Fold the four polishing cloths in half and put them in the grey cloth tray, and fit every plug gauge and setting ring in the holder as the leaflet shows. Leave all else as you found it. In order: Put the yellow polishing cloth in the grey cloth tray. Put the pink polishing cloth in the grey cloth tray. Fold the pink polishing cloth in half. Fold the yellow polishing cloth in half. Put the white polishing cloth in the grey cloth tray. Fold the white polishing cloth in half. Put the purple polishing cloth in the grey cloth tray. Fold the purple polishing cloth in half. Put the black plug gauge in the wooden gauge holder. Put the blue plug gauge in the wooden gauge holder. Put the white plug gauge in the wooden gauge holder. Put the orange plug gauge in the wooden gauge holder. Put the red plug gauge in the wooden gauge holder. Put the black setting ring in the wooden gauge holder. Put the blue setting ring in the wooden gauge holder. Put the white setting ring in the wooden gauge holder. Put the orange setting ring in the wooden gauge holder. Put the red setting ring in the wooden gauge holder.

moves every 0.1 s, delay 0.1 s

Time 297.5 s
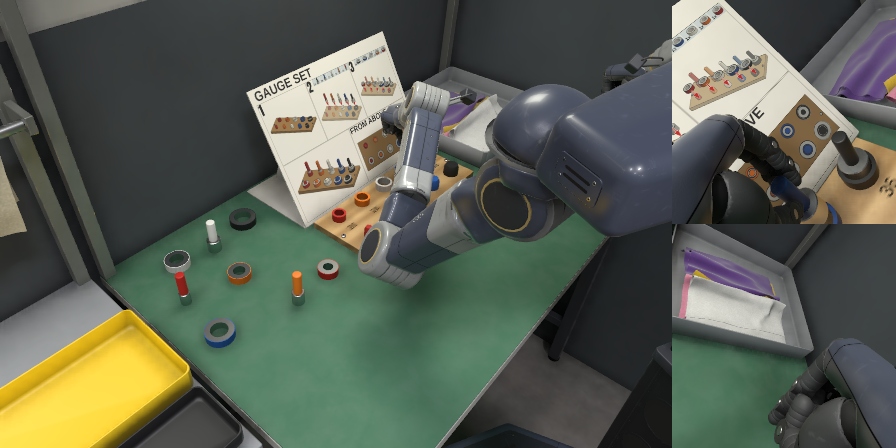C541 R644647508497600509468491594000t521544580i517548624m506543574r490540566l478539560e631661447 L540669513507597522531519407009t515466624i524442625m507442625r490458556l478458551e524657408

hold
hold
L501500498
L501501499499500500500
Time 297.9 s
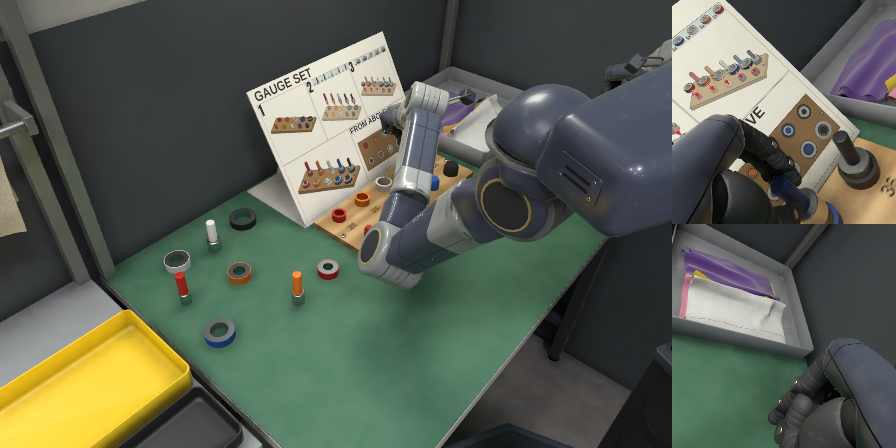C541 R644647508497600509468491594000t521544580i517548624m506543574r490540566l478539560e631661447 L540669513507597522531519407009t515466624i524442625m507442625r490458556l478458551e524657408

L500501499
L500501499499500501500
L501502499498500501500
L501502499498500501500
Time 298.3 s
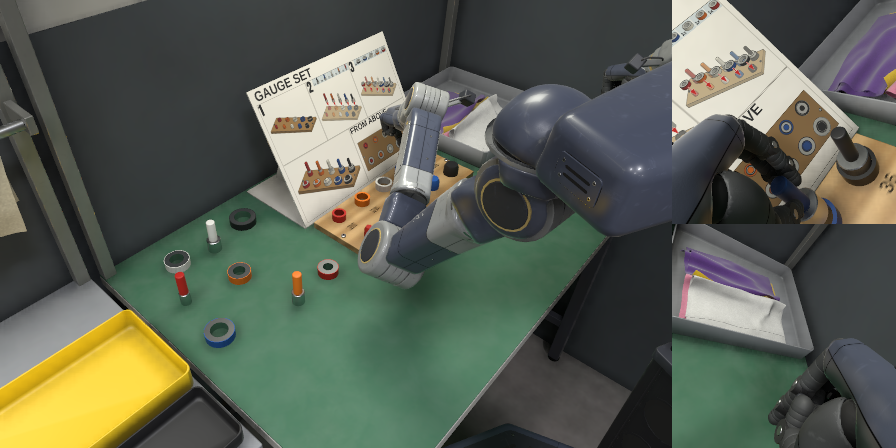C541 R644647508497600509468491594000t521544580i517548624m506543574r490540566l478539560e631661447 L540670513506598519530517406009t515466624i524442625m507442625r490458556l478458551e524657409

L501502499
L501501499499500501500
hold
hold
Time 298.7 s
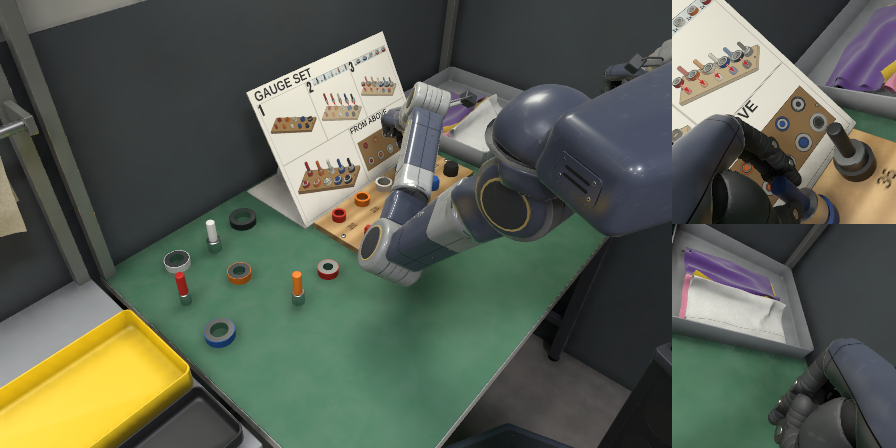C541 R644647508497600509468491594000t521544580i517548624m506543574r490540566l478539560e631661447 L541671513505598518530515406009t515466624i524442625m507442625r490458556l478458551e524657409

hold
L499499499
L499500499
L499501499
L500501498
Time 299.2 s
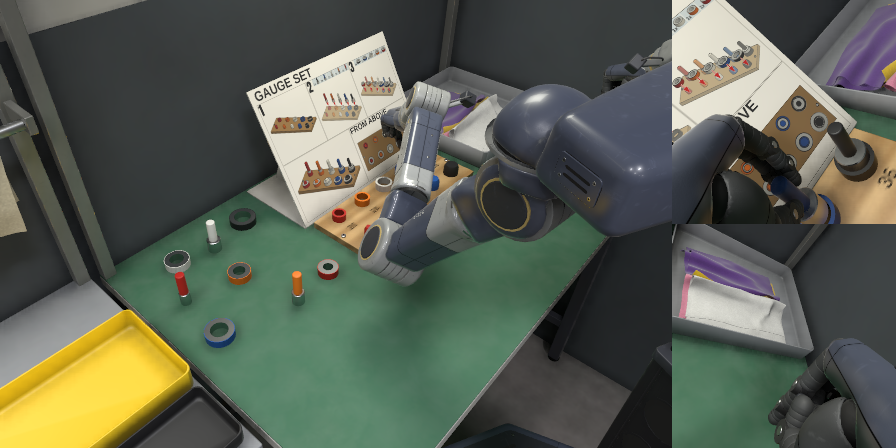C541 R644647508497600509468491594000t521544580i517548624m506543574r490540566l478539560e631661447 L540672513505598518530515406009t515466624i524442625m507442625r490458556l478458551e524657409

L500502498
L501502499t500488497
L501502499
L501502499
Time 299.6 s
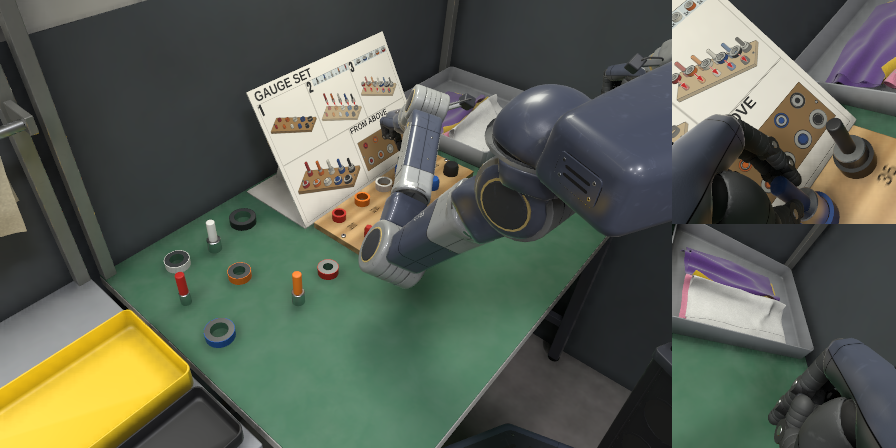C541 R644647507497600509468491594000t521544580i517548624m506543574r490540566l478539560e631661447 L540673513505598518530515406009t514466624i524442625m507442625r490458556l478458551e525657409

L500502499
L500502499
L500502499
L500502499
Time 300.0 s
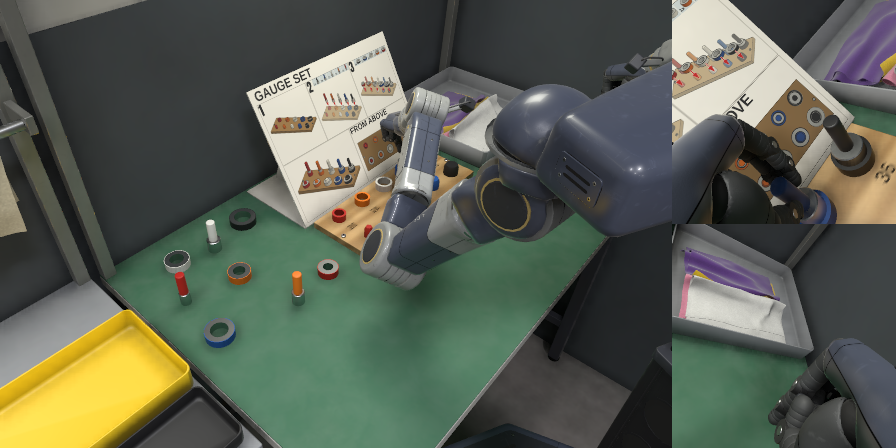C541 R644647507497600509468491594000t521544580i517548624m506543574r490540566l478539560e631661447 L540675513505598518530515406009t514466624i524442625m507442625r490458556l478458551e525658408

L500502499
L500502499
L500502499t501487496
L500502499
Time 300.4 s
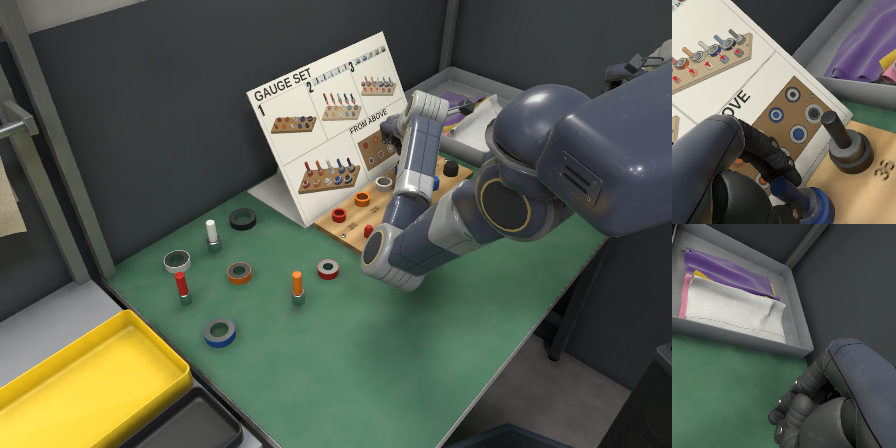C541 R644647508497600509468491594000t521544580i517548624m506543574r490540566l478539560e631661447 L540676513505598518530515406009t514466624i524442625m507442625r490458556l478458551e525658408

L500502499
hold
hold
L500499499500500500500
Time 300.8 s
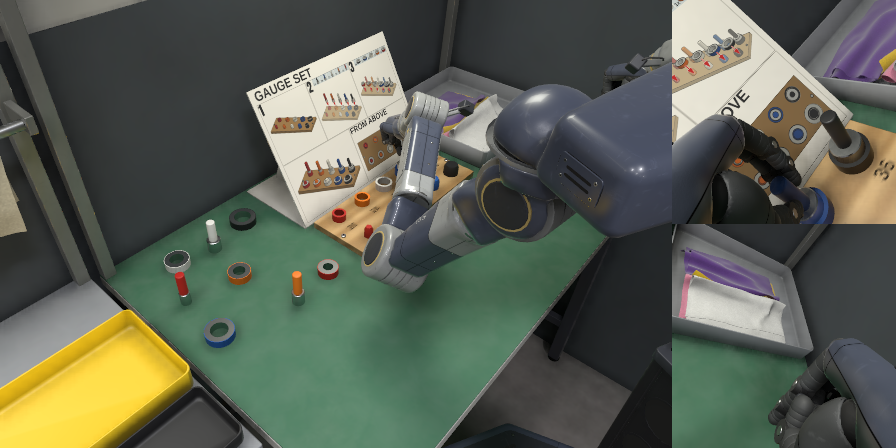C541 R644646507497600509468491594000t521544580i517548624m506543574r490540566l478539560e631661447 L540676513505598518530516406009t514466624i524442625m507441625r490458556l478458551e525658408

hold
hold
hold
L500499499
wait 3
Lt501491497i499505498m500504498
Lt500497499i500501499m500501499
Lt500501500i500499500m500499500
Lt500502500i500498500m500498500
Lt500503500i500497500m500497500
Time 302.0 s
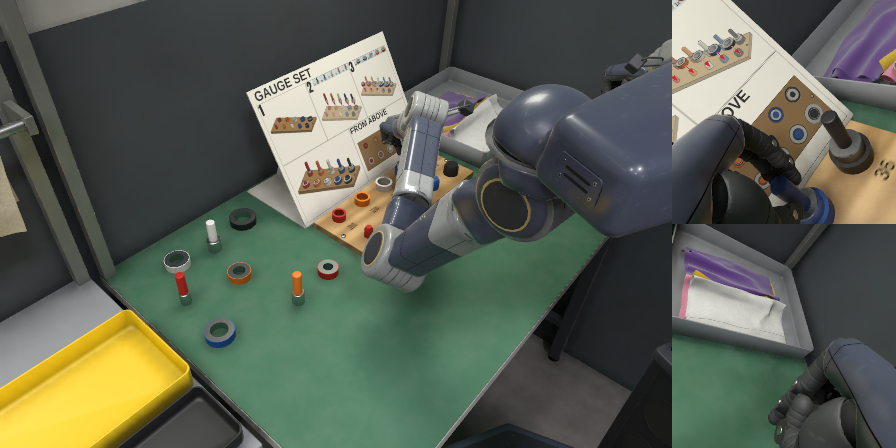C541 R644647507497600509468491594000t521544580i517548624m506543574r490540566l478539560e631661447 L540676513505598518530516406013t514467624i524440625m507440625r490458556l478458551e525658408

Lt500504500i500496500m500495500
Lt500508500i500490500m500491500r500502503l500501501
Lt501507500r500502506l501502505
Li500494500r500501505l501503505
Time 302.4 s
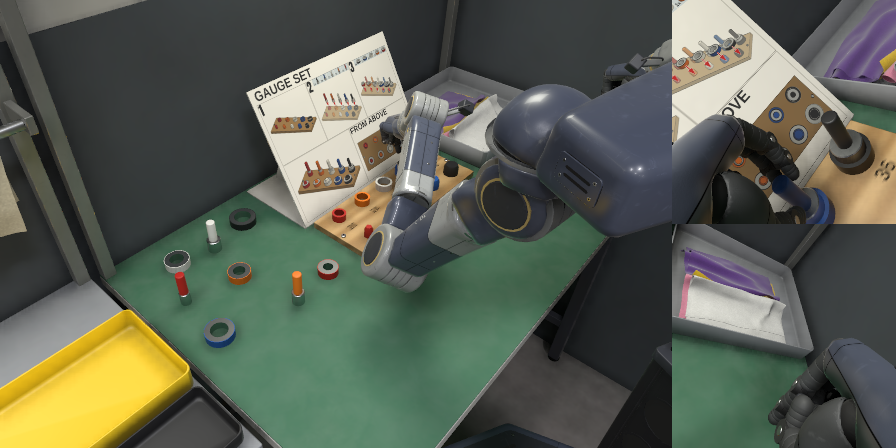C541 R644647507497600509468491594000t521544580i517548624m506543574r490540566l478539560e631661447 L540676513505598518530516406025t514473624i524433625m507433625r490459558l478459551e525658408

Lr500500503l501501506
L501498499r500500502
L501493499r500500502l500500503
L500486498r500500502
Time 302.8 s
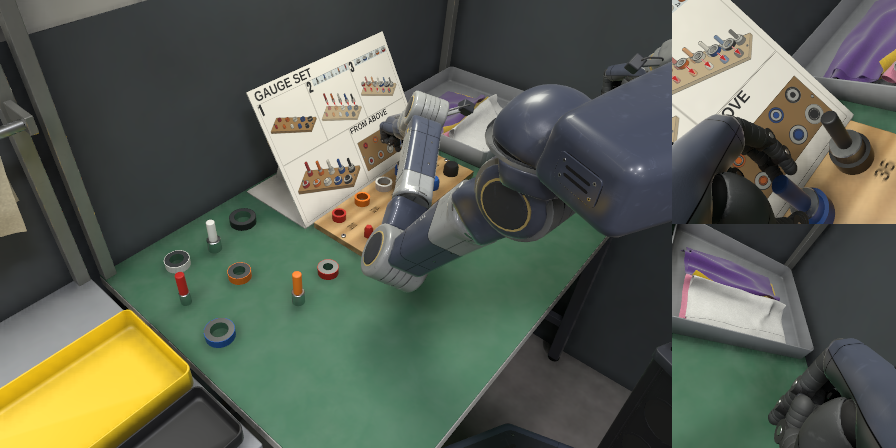C541 R644647507497600509468491594000t521544580i517548624m506543574r490540566l478539560e631661447 L540675513505598518530516406031t515476624i524430625m507430625r490459563l479461558e525658408

L500475498r500500502
L496467495499499500500r500500502l500500501
L486469485499497500500
L475476474499496500500r500500501
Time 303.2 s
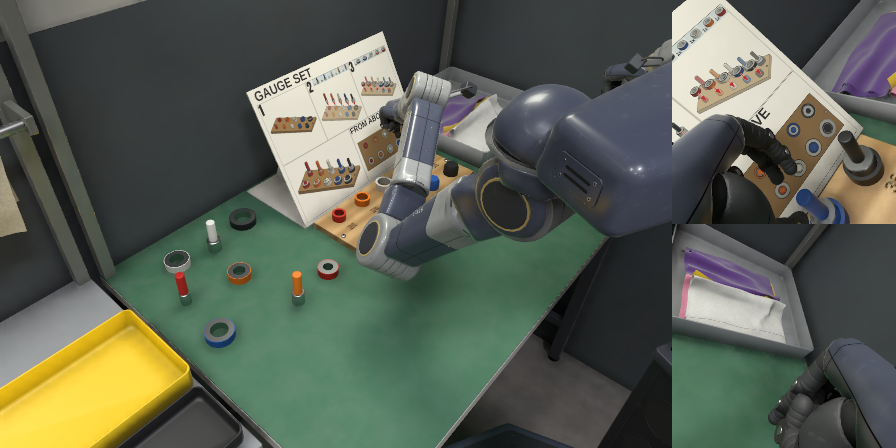C541 R644647508497600509468491594000t521544580i517548624m506543574r490540566l478539560e631661447 L537663510505598517532515407031t515476624i524430625m507430625r490459565l478461559e522655410

L469486466499495500500e490505481
L466493463499494500500e492507476
L465496463498494500500
L465496464498494500500
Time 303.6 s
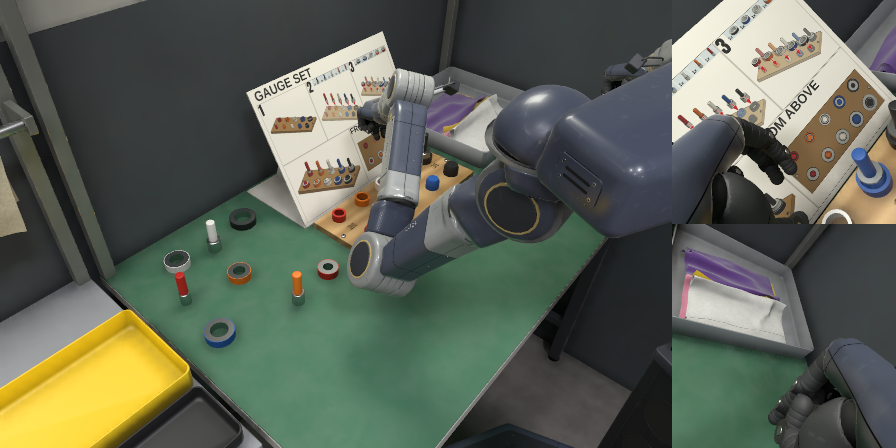C541 R644646507497600509468491594000t521544580i517548624m506543574r490540566l478539560e631661447 L523659495503599516540514409031t515476624i524430625m507430625r490459565l478461559e519658400

L465496464498494501500
L465496463498494501500
L466496463499493500500
L466496464499493500500e498504480
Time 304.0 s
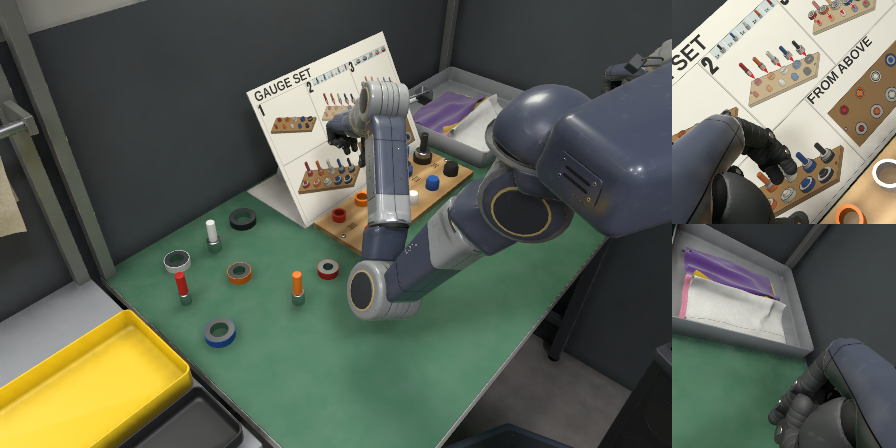C541 R644647507497600509468491594000t521544580i517548624m506543574r490540566l478539560e631661447 L509657481501599515547513413031t515476624i524430625m507430625r490459565l478461559e520661393

L466496464498494500500
L465496464498494501500
L464496465498493501500
L462497468498493500500
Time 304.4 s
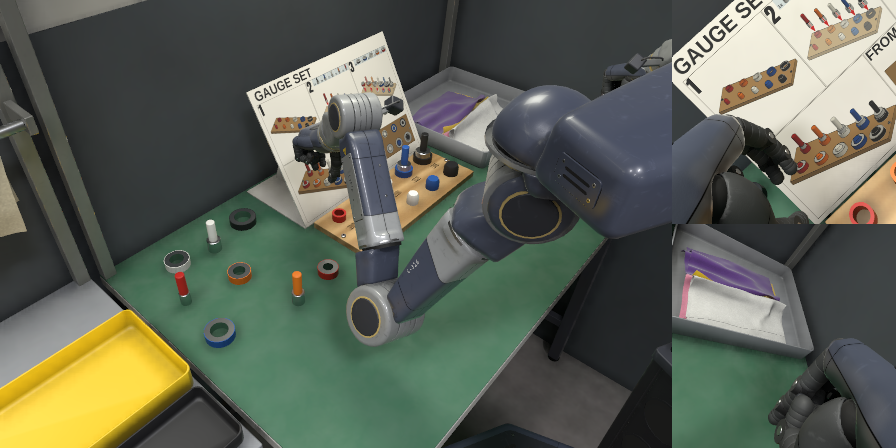C541 R643646507497600509468491594000t521544580i517548624m506543574r490540566l478539560e631661447 L491656463499599513557511419031t515476624i524430625m507430625r490459565l478461559e520663383

L459498474498492500500
L455500481498490501500e488492493
L452502488498490501500
L451503492498489501500
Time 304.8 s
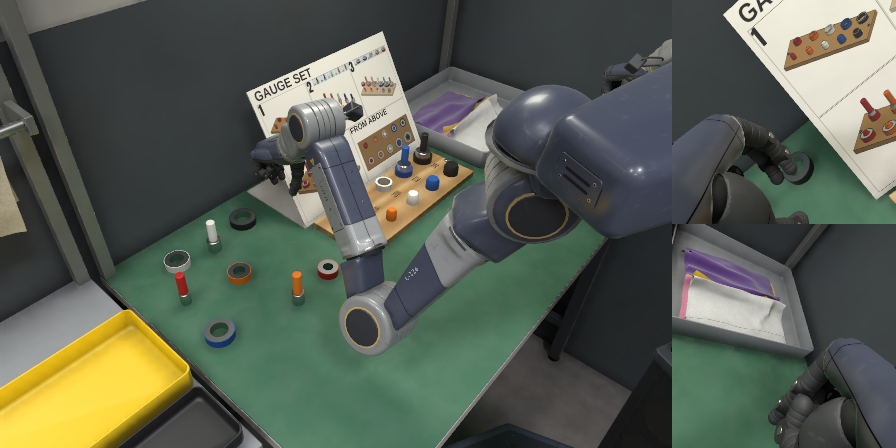C541 R643646507497600509468491594000t521544580i517548624m506543574r490540566l478539560e631661447 L471656455498600510567509427031t515476624i524430625m507430625r490459565l478461559e515660380

L452503495498489501500
L452503496498489501500
L451503496498489501500
L455506495498489502500
